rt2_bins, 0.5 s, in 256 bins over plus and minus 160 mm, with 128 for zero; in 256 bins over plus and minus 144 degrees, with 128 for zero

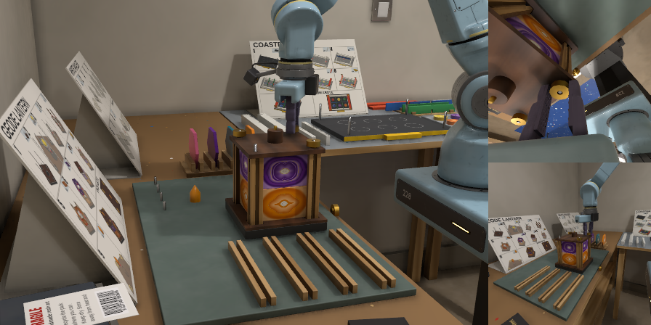R 450 -41 180, 0 0 -100, -53 -85 0, 24. Base. Camera 806 905 406, -25 -92 -29, -97 26 0

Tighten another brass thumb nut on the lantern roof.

0 126 131 128 128 128 108 198 128 128 128
